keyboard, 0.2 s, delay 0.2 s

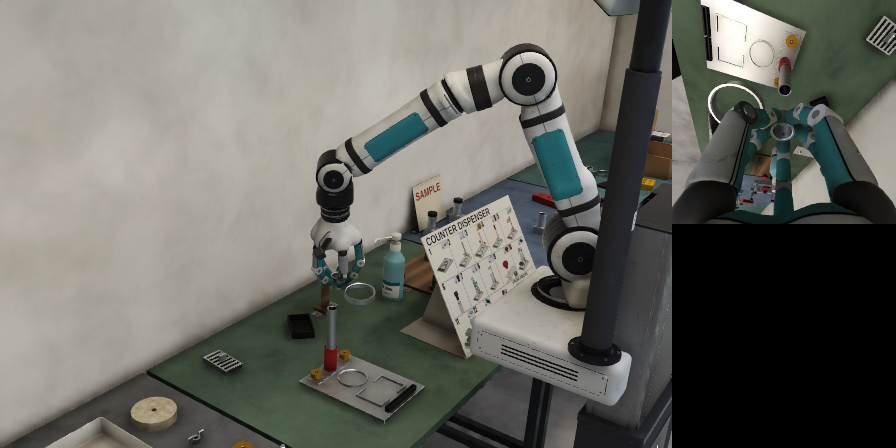R 23 710 1481, 5 99 15, -30 -12 95, 22, tips 0 -19 146, 16 -5 146, 10 15 147, -12 16 146, -20 -6 147. Base. Camera 943, 1 37 93, 100 -3 0

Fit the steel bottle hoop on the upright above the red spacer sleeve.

> a1 f10 s2 x15 ring 1 0 -1
